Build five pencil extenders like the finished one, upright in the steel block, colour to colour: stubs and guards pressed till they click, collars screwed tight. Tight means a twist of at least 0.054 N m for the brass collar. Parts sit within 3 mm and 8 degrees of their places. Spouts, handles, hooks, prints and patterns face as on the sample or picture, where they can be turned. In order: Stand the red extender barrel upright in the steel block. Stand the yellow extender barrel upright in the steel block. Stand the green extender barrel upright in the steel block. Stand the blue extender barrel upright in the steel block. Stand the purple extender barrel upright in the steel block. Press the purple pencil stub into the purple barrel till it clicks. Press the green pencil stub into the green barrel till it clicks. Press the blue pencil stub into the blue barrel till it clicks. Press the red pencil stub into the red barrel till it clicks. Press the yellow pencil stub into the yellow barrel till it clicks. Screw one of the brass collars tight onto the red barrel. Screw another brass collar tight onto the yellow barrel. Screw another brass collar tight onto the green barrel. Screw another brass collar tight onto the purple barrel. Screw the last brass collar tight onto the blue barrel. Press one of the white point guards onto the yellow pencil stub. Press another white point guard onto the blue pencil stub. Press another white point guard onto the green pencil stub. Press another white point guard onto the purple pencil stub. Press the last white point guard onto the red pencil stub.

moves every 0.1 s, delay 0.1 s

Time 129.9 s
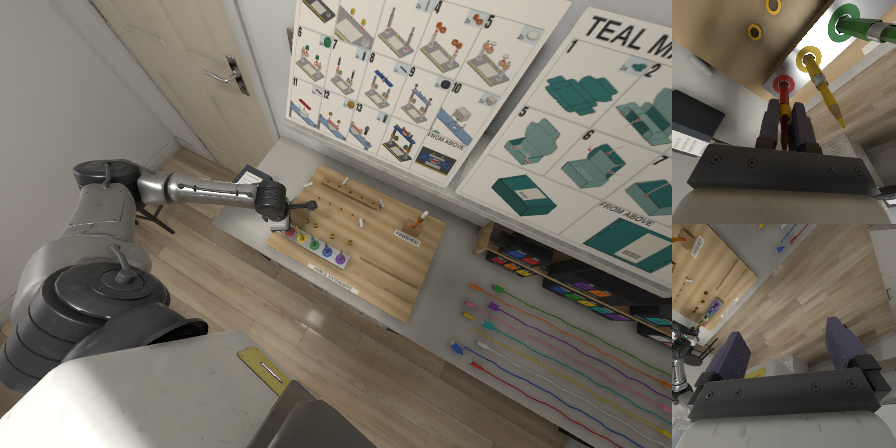C570 R589558213500600500550500413094e619550147 L460675315500600500493500400015e381606310 E537569

L501500500500559500500
L501500500500560499500
L501500500500560499500
L500500500500559499500
L500500500500559499500
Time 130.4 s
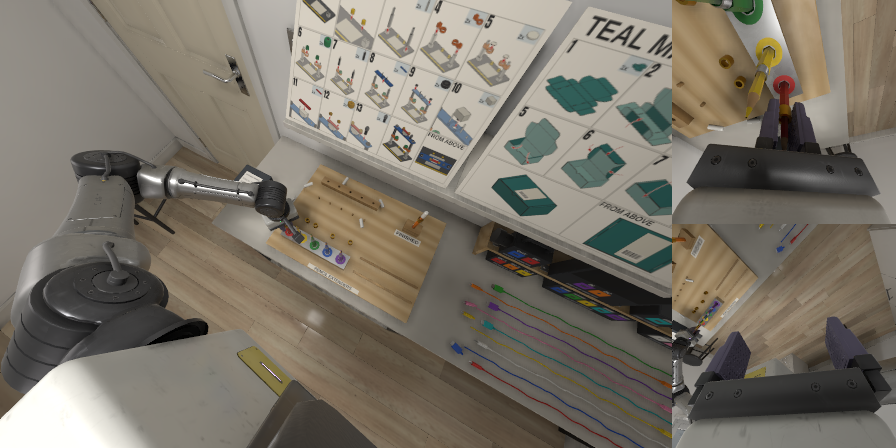C570 R589558213500600500550500413094e619550147 L460675315500600500407500463015e383603313 E537569

L501500500500559499500
L501500499500560500500
L501500499500560500500
L500500500500560499500
L500500500500559499500
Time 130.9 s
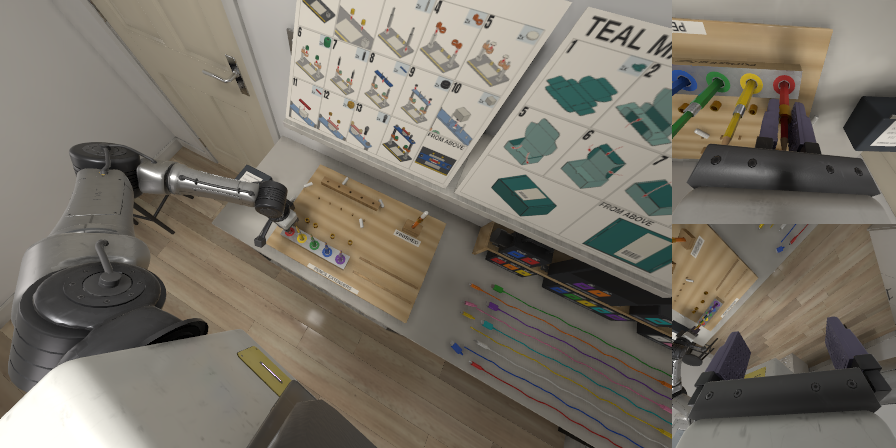C570 R589558213500600500550500413094e619550147 L460675315499600500427500568015e384600315 E537569

L501500500500555499510
L501500500500535500500
L500500500500512500500
hold
hold
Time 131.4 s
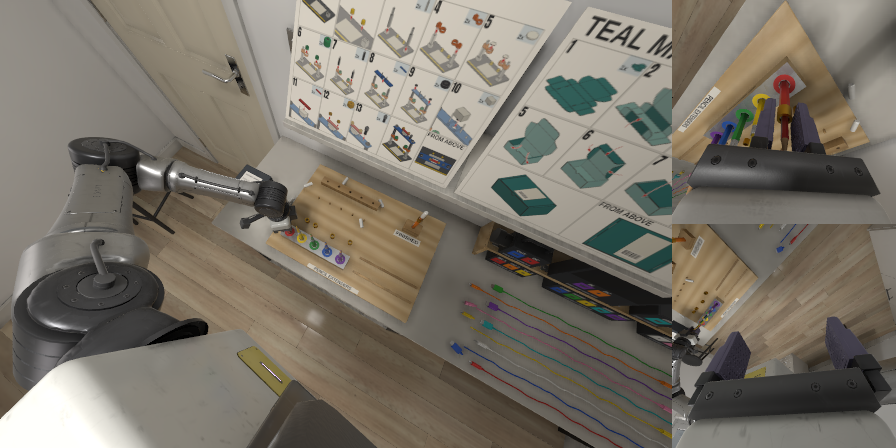C570 R589558213500600500550500413094e619550147 L460675315500600500482500598025e384598317 E537569

L500500500
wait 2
L500500500500477500500
L500500500500454500500
L500500500500445500500e499503498
L500500500500445500500
